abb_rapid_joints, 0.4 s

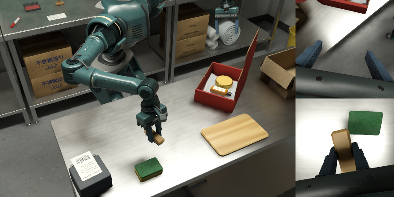R joints 115 79 -113 89 -92 82 30, 459 -525 125, 18 -9 -98, -37 -93 2, 31. L joints 114 60 -102 101 -75 77 -49, 496 256 201, 24 -24 -94, -97 -3 -23, 90. Torso joints 380. Base. Camera 794 -1239 994, -35 67 -65, 89 46 0
T_ROB_R: MoveAbsJ [115.1,79.5,-113.4,88.6,-92.2,81.7,30.0], vmax, fine, tool0;
T_ROB_R: g_MoveTo 30.8;
T_ROB_L: MoveAbsJ [113.8,59.9,-102.1,101.5,-75.2,76.5,-48.9], vmax, fine, tool0;
T_ROB_L: g_MoveTo 90.1;
Set_torso [379.7];
Set_base [0.0,0.0,0.0];

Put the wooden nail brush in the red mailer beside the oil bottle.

T_ROB_R: MoveAbsJ [114.1,71.2,-111.1,96.6,-90.3,82.5,41.1], vmax, fine, tool0;
T_ROB_R: g_MoveTo 0.0;
